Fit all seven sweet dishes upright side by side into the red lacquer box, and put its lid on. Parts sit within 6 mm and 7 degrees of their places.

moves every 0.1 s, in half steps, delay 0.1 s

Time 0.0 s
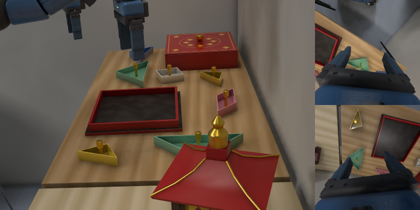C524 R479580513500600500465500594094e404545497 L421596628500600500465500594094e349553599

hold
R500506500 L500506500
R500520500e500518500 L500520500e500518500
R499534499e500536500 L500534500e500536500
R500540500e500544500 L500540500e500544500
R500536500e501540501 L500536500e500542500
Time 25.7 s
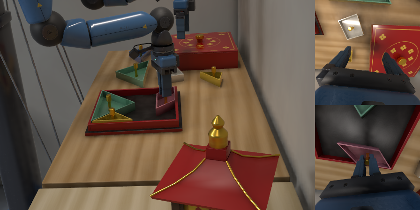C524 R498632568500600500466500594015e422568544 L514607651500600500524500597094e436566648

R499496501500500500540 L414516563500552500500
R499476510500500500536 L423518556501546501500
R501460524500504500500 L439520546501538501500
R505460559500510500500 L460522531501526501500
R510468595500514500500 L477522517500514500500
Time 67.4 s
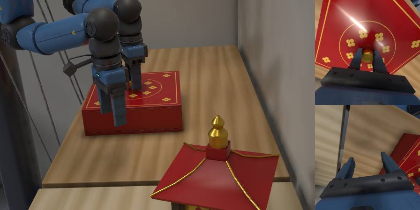C524 R466615495500600500452500588078e402569543 L475621561499600500462500593033e428565625

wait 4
L497498500
hold
hold
hold
L500502500500500500540
L500502500500500500540
L500502500500500500540
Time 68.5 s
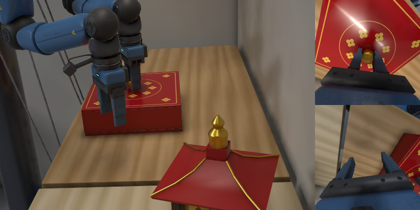C524 R465615495500600500452500588078e402569543 L474621561500600500462500593033e428565625

L500502500500500500540
L500500500500500500540
L499494501
L499476501
L499454507
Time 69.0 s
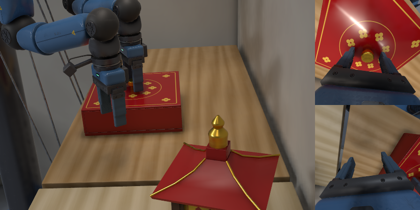C524 R465615495500600500452500588078e402569543 L474619561500600500462500593078e428565626

L494434523
L489424542
L484444566
L481472583
L481490578
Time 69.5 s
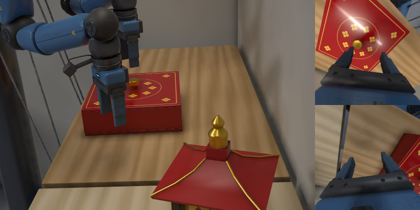C524 R465615495500600500452500588078e403569543 L471604575500600500462500593079e423568634

L484498564
L489500545
L493500530
L497500514
L499500504
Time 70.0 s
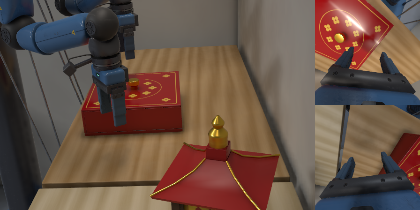C524 R465615495500600500452500588078e402569543 L468603586500600500462500593079e417569642

hold
hold
hold
hold
hold
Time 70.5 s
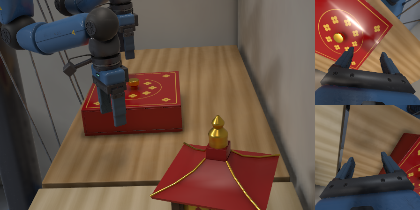C524 R465615495500600500452500588078e402569543 L468603586500600500462500593079e417569642

hold
hold
hold
hold
hold
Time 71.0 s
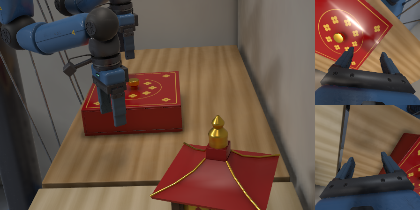C524 R465615495500600500452500588078e402569543 L468603586500600500462500593079e417569642

done
